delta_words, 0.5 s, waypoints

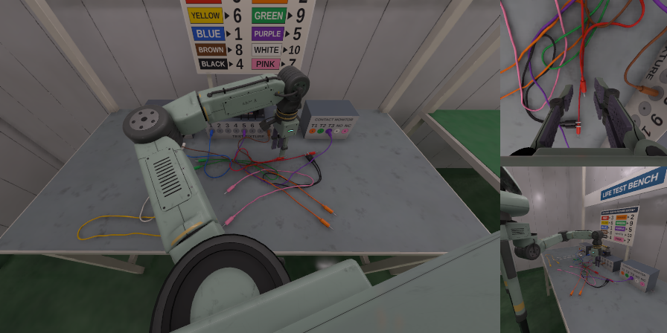R 113 458 446, 0 100 0, -30 0 95, 36. Base. Head -18 52. Camera 527, 0 79 62, 100 0 0

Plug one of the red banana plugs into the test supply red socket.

R right 1 down 44 near 2 tipnear 1 ccw 5 tipleft 5 close 13 B500500500
